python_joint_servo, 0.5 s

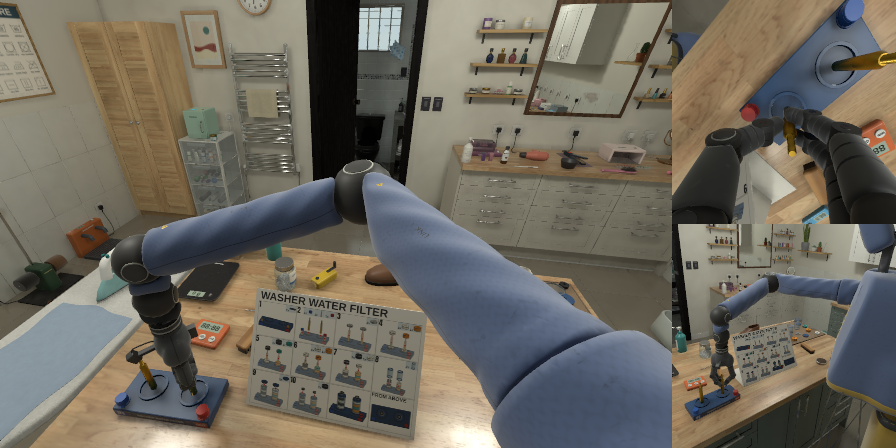R joints 90 1 -103 92 -76 -1 161, 668 210 103, 0 1 -100, 94 35 0, 1, tips 0 -11 175, 15 10 176, -15 15 177. Torso joints 822. Base. Camera 145 -24 802, 83 -22 -51, -25 -97 0
arm.servo_j([1.576, 0.016, -1.801, 1.607, -1.332, -0.010, 2.805])
arm.gripper.move(0.001)
arm.move_thumb(0.000, -0.011, 0.175)
arm.move_index(0.015, 0.010, 0.176)
arm.move_middle(-0.015, 0.015, 0.177)
torso.move(0.822)
base.move(0.000, 0.000, 0.000)

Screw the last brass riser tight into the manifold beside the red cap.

arm.servo_j([1.649, -0.007, -1.918, 1.618, -1.213, 0.054, 2.322])
arm.gripper.move(0.008)
arm.move_thumb(0.000, -0.015, 0.176)
arm.move_index(0.015, 0.015, 0.177)
arm.move_middle(-0.015, 0.019, 0.177)
torso.move(0.831)
